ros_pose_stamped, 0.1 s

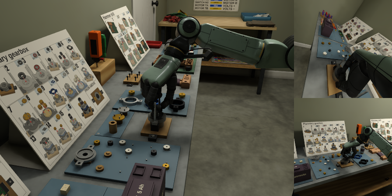R 562 -69 53, 5 4 -100, 87 49 7, 1, tips 22 40 129, 25 66 131, 8 54 76, -13 51 68. Camera 753 659 437, -19 -89 -42, -98 21 0
pose: {position: {x: 0.5621, y: -0.0688, z: 0.0532}, orientation: {x: 0.503, y: 0.863, z: 0.030, w: 0.014}}
gripper: {position: 0.0009}
thumb: {thumb_x: 0.0222, thumb_y: 0.0402, thumb_z: 0.1291}
index: {index_x: 0.0246, index_y: 0.0663, index_z: 0.1312}
middle: {middle_x: 0.0084, middle_y: 0.0539, middle_z: 0.0759}
ring: {ring_x: -0.0134, ring_y: 0.0506, ring_z: 0.0676}

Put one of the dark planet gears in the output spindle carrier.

pose: {position: {x: 0.5623, y: -0.0688, z: 0.0508}, orientation: {x: 0.504, y: 0.863, z: 0.030, w: 0.014}}
gripper: {position: 0.0002}
thumb: {thumb_x: 0.0224, thumb_y: 0.0458, thumb_z: 0.1267}
index: {index_x: 0.0250, index_y: 0.0613, index_z: 0.1289}
middle: {middle_x: 0.0084, middle_y: 0.0540, middle_z: 0.0758}
ring: {ring_x: -0.0134, ring_y: 0.0507, ring_z: 0.0675}
